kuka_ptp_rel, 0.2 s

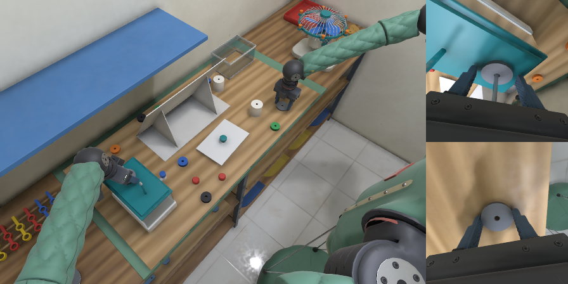R joints 86 59 -116 110 -103 63 -44, 672 -350 24, 0 0 -100, -99 -15 0, 56. L joints 100 69 -117 105 101 -55 -36, 739 426 171, 14 -31 -94, 92 40 0, 73. Torso joints 774. Base. Camera 206 489 1021, 43 -37 -82, -65 -76 0

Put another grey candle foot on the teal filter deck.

R: PTP_REL {A1 1.50, A2 0.41, A3 0.55, A4 1.70, A5 0.80, A6 1.71, A7 0.72}
R: GRIP(47.0)
L: PTP_REL {A1 2.82, A2 0.36, A3 -0.83, A4 0.66, A5 1.04, A6 -1.52, A7 0.23}
SET_torso({t1 -3.9})
